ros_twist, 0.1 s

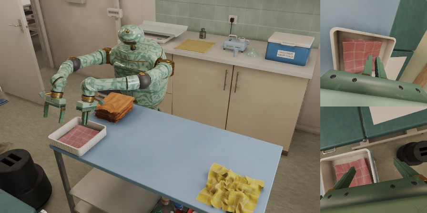R 763 -130 132, 43 0 -90, 1 -100 0, 110. L 709 58 131, 37 -1 -93, 93 -2 37, 9. Base. Camera 1594 1050 1001, -74 -43 -52, -49 87 -2

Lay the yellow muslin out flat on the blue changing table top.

right_twist: {linear: {x: -0.002, y: -0.003, z: 0.101}, angular: {x: 0.00, y: 0.00, z: 0.00}}
right_gripper: {position: 0.110}
left_twist: {linear: {x: 0.001, y: 0.000, z: 0.101}, angular: {x: 0.00, y: 0.00, z: 0.00}}
left_gripper: {position: 0.010}
cmd_vel: {linear: {x: 0.000, y: 0.000}, angular: {z: 0.00}}
